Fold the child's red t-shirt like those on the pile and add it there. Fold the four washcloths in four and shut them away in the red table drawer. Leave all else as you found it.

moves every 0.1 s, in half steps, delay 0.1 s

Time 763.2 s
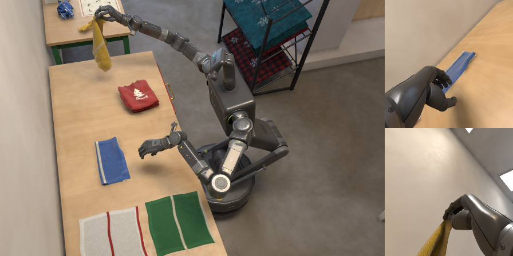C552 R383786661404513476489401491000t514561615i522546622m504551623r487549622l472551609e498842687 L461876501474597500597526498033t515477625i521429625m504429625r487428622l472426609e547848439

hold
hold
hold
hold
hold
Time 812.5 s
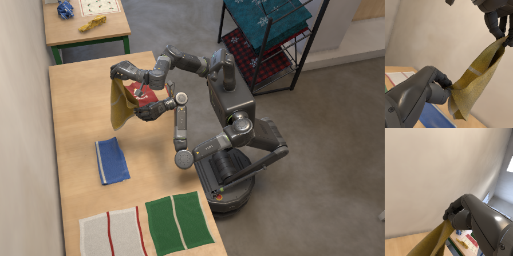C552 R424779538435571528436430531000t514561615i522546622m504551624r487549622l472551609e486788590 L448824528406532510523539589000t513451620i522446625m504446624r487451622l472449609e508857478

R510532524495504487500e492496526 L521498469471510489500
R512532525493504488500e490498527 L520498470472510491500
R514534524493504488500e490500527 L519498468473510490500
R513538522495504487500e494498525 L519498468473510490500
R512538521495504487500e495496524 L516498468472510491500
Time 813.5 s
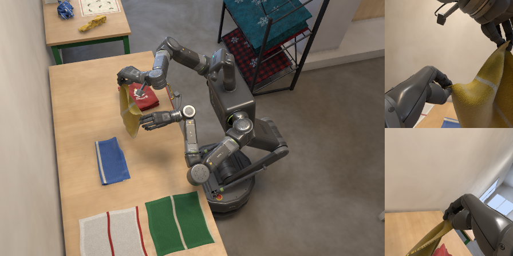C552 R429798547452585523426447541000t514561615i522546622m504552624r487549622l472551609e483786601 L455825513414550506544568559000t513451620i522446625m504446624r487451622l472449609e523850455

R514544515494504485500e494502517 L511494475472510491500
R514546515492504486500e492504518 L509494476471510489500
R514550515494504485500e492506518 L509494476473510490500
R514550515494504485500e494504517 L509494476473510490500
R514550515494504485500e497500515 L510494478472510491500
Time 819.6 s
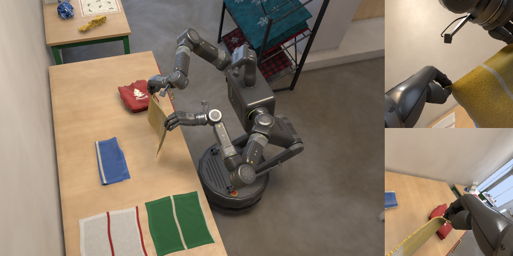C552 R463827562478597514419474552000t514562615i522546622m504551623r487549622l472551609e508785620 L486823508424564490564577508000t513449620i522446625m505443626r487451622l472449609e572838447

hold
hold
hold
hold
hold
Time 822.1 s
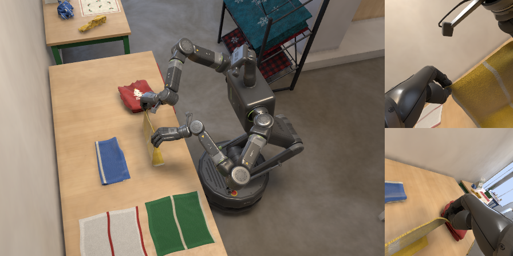C552 R452857558482598512417478552000t514562615i522546622m504551623r487549622l472551609e500799615 L470852501444582492581557511000t513449620i522446626m505443627r487451622l472449609e568845450

R467530491 L467530491502500492500
R470532492499500498500 L470530492500500493500
R471530494 L470530492500500493500
R471532494499500498500 L470530492500500493500
R471532494497500499500 L468530493500500493500
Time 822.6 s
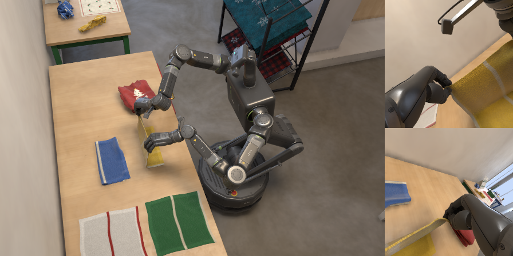C552 R445864556483598511417480552000t514562615i522546622m504551623r487549622l472551609e498805612 L462859499449586493585552512000t513449620i522446626m505443627r487451622l472449609e565847452

R470532492497500499500 L468530493500500493500
R470530492 L470530492500500493500
R470530492499500498500 L470532492500500493500
R471532494 L470532492500500493500
R473530493 L473530493500500493500
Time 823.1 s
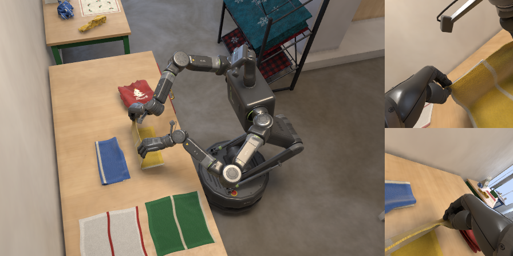C552 R437872554485598510417482553000t514562615i522546622m504551623r487549622l472551609e497812608 L455868497454589494588546512000t513449620i522445626m505443627r487451622l472449609e561849455

R476524495497500499500 L476524495500500493500e484498512
R484518496 L484516496
L490506499
hold
hold
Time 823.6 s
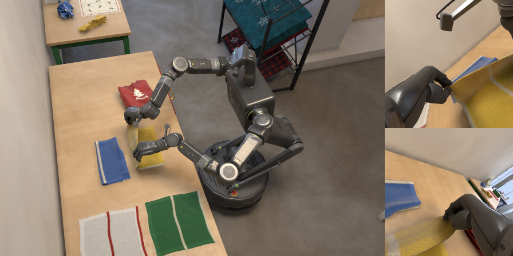C552 R432878552486599509417483553000t514562614i522546622m504549622r487549622l472551609e496818604 L450873495458590494590543512000t513449620i522445626m505443627r487451622l472449609e558850457

hold
R500498504
hold
hold
hold
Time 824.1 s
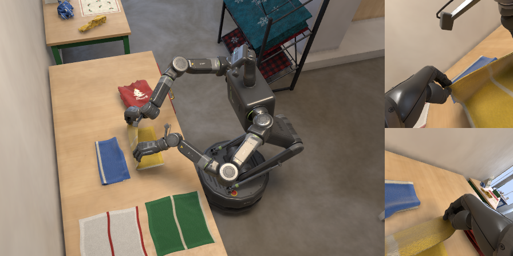C552 R432878552485599509417483553000t514562614i522546622m504549622r487549622l472551609e496818604 L450873495458590494590543512000t513449620i522445626m505443627r487451622l472449609e558850457

hold
hold
R499498503
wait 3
R506500503 L507502505
R512506505500502500500 L515506505499500503500
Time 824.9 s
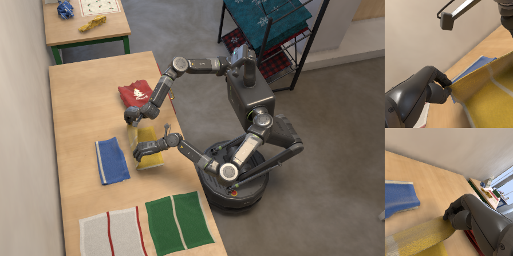C552 R432878552485599509417483553000t514562614i522546622m504549622r487549622l472551609e496818604 L450873495458590494590543512000t513449620i522445626m505443627r487451622l472449609e558850457

R517510509499504498500e500498500 L525514506499498505500
R522514510498506497500 L530520508498498508500
R522516510498506497500 L532524511499498510500
R524518509498506497500 L532524511499500510500
R524518509498508497500 L532524511498500508500
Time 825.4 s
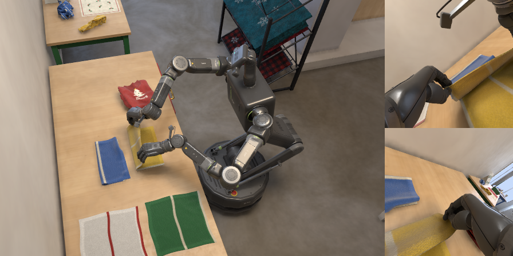C552 R436881554488599509419485556000t514562614i522546622m504549622r487549622l472551609e496818606 L456877497452588493587548513000t513449620i522445626m505443627r487451622l472449609e564856455

R524518509496508498500 L533522509498498508500
R524518509496506498500 L533522509498498508500
R522518510498506497500 L531524510499498510500
R522516510498506497500m501496498 L531524510499500510500
R524518509498506497500 L532524511499500510500e525520495
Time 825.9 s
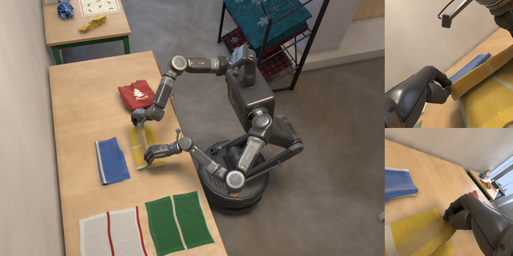C552 R442886555490599507422488561000t514562614i522546622m504549622r487549622l472551609e495819608 L463884498446583491582555513000t513449620i522445626m505443627r487451622l472449609e570862453

R524518509498506497500 L534522510498498508500
R524518509498506497500 L534524510498498508500
R522516510498506497500 L531524510498498508500
R521516508496506498500 L530524508499500510500
R518514508498506497500 L526518508498500508500
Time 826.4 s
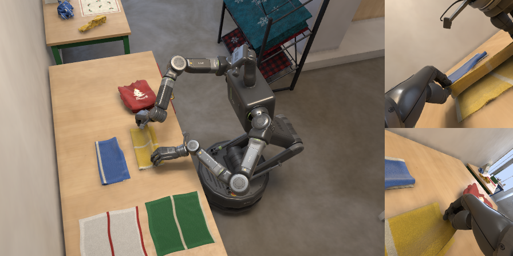C552 R447891557493600506424491565000t514562614i522546622m504549623r487549622l472551609e494821610 L471890500440579490578561513000t513449620i522445626m505443627r487451622l472449609e577868453

R515510505 L520514507499498505500
R509504504499502498500
L505502504501500502500
hold
hold
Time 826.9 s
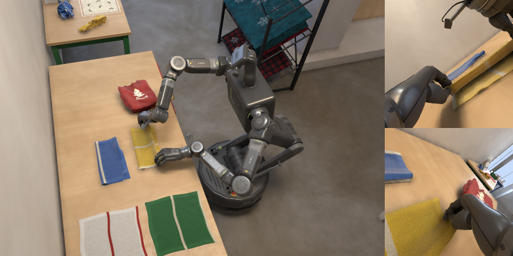C552 R450893558495600505426493567000t514562614i522546622m504549623r487549622l472551609e494822610 L474892501437577489576564513000t513449620i522445626m505443627r487451622l472449609e579870453

hold
hold
hold
L500496500
R503498501
hold
L501498502
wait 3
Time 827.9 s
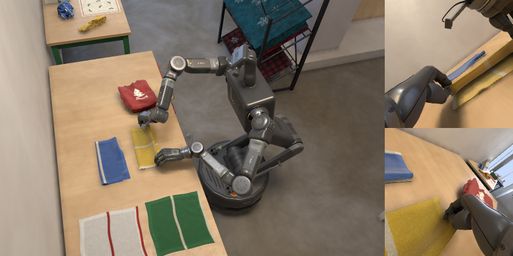C552 R450893557495600505426493567000t514562614i522546622m504549623r487549622l472551609e494822610 L474893501437577489576564513000t513449620i522445626m505443627r487451622l472449609e579870453

hold
R505502504 L506502503
R510506506e500498500 L512508505
R513508506e500498500 L514508504
R510504506t505511493 L511506503
R507500505t504503498i498494497m500498499r500502500l500502500 L508500502t505484492i498516493m500510495r500498500l500498501
Rt502487506i499503501m500504501r500506500l500505500 L506500503499500498500t503500500i499506497m500504497r500494500l499494501
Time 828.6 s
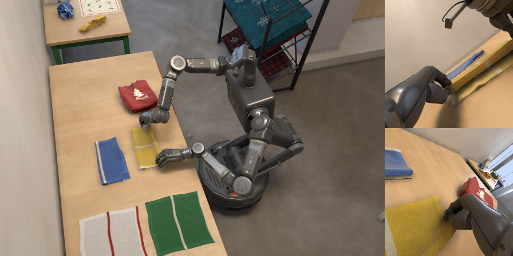C552 R452895558495600505426493567000t514562614i522546622m504549623r487549622l472551609e494821611 L475894501437577489575564513000t513449620i522445626m505443627r487451622l472449609e580871452

R503498505t501474509i500512503m500510502r501507499l500509500 L504496502t502515504i499496499m500498498r501492500l502493500
Rt501474510i500510504m500509503r500506500l500506500 L503494501501500497500t502515505i500498500m500500499r500493500l501495500
R501496506t502464510i499516503m500513503r500509500l500507500 L503494501501500497500t503524506i499492500m500495499r500491500l500492500
Rt503463510i500510503m500511503r500504500l500503500 L503494501501500497500t502513503i500496500m500497500r500495500l499494500
R501496506t501468509i501515503m500511502r500508500l500508500 L504494502t501509500i500493500m500493500r500492500l499491500
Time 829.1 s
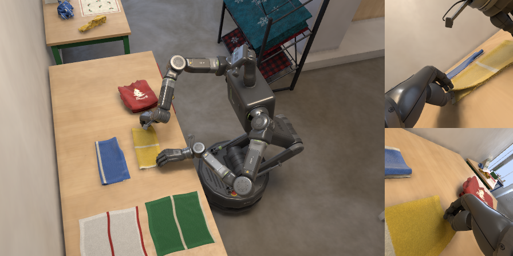C552 R452895559495600505426493567000t514557616i522549623m504555624r487558622l472560609e494821611 L476894501438578490577563513008t515464624i521441625m504441625r488442621l473441609e581870452

R501498506t501476509i500512504m500506502r500501500l500502500 L505494501501500497500t500499499i500499500m500499500r500498500l500497500
R500496507t501472509i500518504m500511502r500506500l500506500 L507492500500500496500t500503499i500495500m500495500r500494500l500494500
R500492507t501476509i500513504m500506502r500499500l500499500 L512492500t500501500i500498500m500498500r500498500l500498500
R501488509t501471509i500518504m500511502r500505500l500505500 L516490500501500497500t500505500i500494500m500494500r500494500l500494500
R501486509t501475508i501514505m500506503r500499500l500499500 L521490500501500497500t500502500i500498500m500498500r500498500l500498500
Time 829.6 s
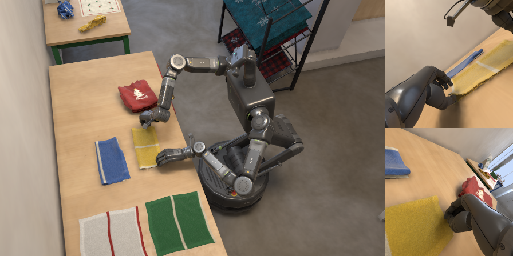C552 R452894560495600505426493567000t513555616i521549621m503557623r487564622l472566609e494820613 L478893501440579490578561513024t515473624i521434625m504434625r488434622l472432609e582869451

R501484509t500469508i502520506m500511503r500505500l500505500 L524488498500500496500t500505500i500495500m500494500r500494500l500494500e510482489
R502482508t500473508i502515506m500506503r500498500l500498500 L526486497500500496500t500502500i500498500m500498500r500498500l500498500
R505476504501494502500t501477504i500514502m501507501r500504500l500504500 L527482496500500496500t500505500i500496500m500496500r500495500l500495500
R506470503503486505500t501495501i499502500m501500500r500499500l500499500 L531476494501502495500t500502500i500498500r500498500l500498500
R508462502504482507500t501493501i499506500m501506500r500506500l500506500 L533468490500502493500t500504500i500497500m500497500r500497500l500497500
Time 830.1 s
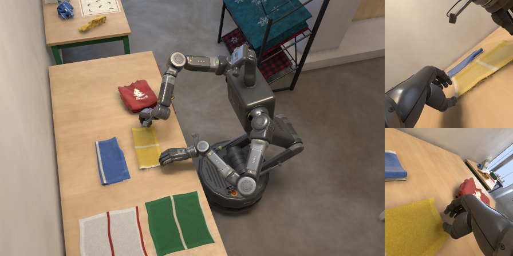C552 R452891561495600505425493566023t513528623i523566627m503566625r487567622l472568609e494818614 L483891500443581490580558514033t515477624i521429625m504429625r488428622l472426610e584865449

R511454503504480507500t501498501i499502500m500502500r500502500l500502500 L536460486502502492500t500502500
R511450503504480507500t500493500i500507499m500507500r500507500l501507500e508462518 L538454485502502492500t500503500i500497500m500497500r500497500l500497500
R511446503504480507500t501500501i499500499m500501500r500501500l501501500e509462516 L537450483500504493500
R512446505504482507500t501495500i499505499m500506500r500506500l500506500e510460517 L534450483500504493500t500503500i500497500m500498500r500498500l500497500
R514444504504482507500t501496500i499504499 L530450480500504493500t500502500
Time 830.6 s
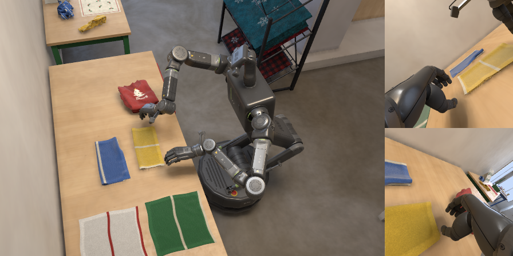C552 R454879561487599507415485551036t515521624i521572626m504572626r487573622l473575609e496808620 L493880495448585492584553512042t515482624i521425625m504424625r488424622l472422610e594855443

R515446505504478507500 L524452477500502493500i500499500m500499500r500499500
R518448508504476507500 L521452476500502493500
R521450508503474510500 L518454476500502493500
R524450509502474511500 L516454477500502493500
R527448510502476511500 L515454475500502493500
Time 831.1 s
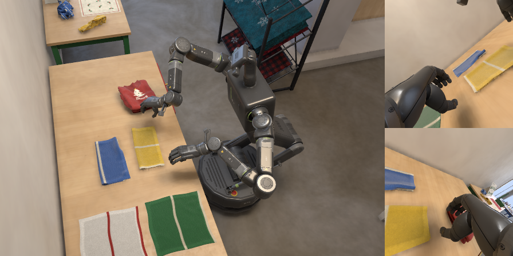C552 R458866562478597507408477533045t515517624i521577625m504576626r487577622l472579609e499800627 L498869489453588494587547511045t515483624i521423625m504423625r487423622l472420610e601846441

R530448512503476510500e519464537 L516452472501502495500
R532446511503476510500e521464536 L515452470501504495500
R530450512502476508500e522466538 L512454472501502495500
R521466508500484504500e513482527 L508468482500502496500
R508486507501492502500
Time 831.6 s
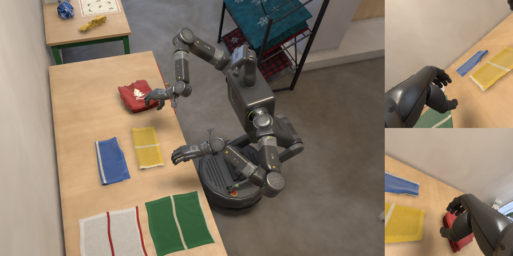C552 R465854564470595504406469513045t515517624i521577625m504576626r487577622l472579609e503792636 L502859482457590496590543509045t515483624i521423625m504423625r487423622l472420610e607840440

R501498502
hold
hold
L502496503 B501503496
B506511484
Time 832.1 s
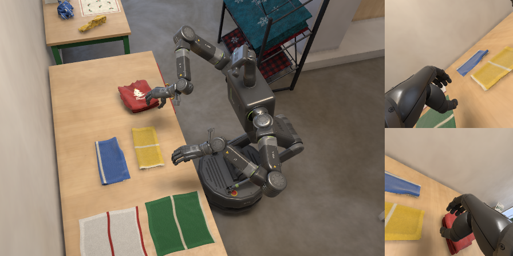C552 R465853565469595504406469512045t515517624i521577625m504576626r487577622l472579609e504793636 L502858482458591496590542509045t515483624i521423625m504423625r487423622l472420610e607840440

B513523467
B520534451
B524542440
B527546433
B529547431
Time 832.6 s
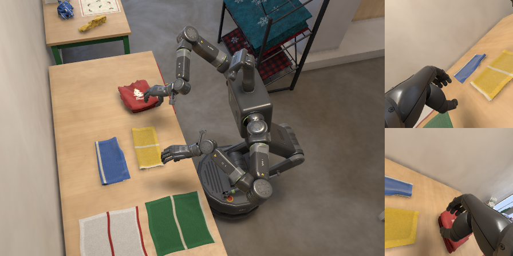C552 R461853569470595508408469524045t515517624i521577625m504576626r487577622l472579609e508793634 L486858482458591501591542497045t515483624i521423625m504423625r487423622l472420610e585840426

B528545434
B524540441
B518532453
B512522469
B505509486
